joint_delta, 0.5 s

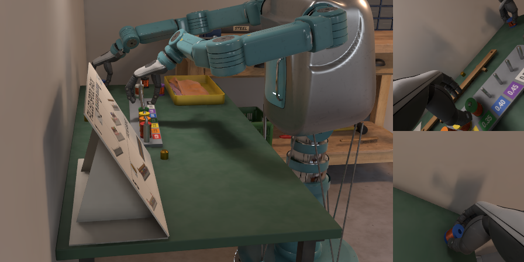R joints 81 43 -78 53 48 -49 51, 703 -450 33, 7 -3 -100, 89 -46 7, 27, tips 15 26 124, 21 67 125, 4 69 125. L joints 89 14 -90 95 36 -76 78, 570 -22 86, 10 -2 -99, -98 17 -10, 48, tips 15 -16 125, 22 -78 125, 4 -78 126. Torso joints 232. Base. Camera 690 1512 535, -18 -92 -34, -98 18 3

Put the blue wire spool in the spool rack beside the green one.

R500500500501500499500485t500509498i500495499m500497499 L523563531451571544406501t500500500i500500500m500500500 B500500500
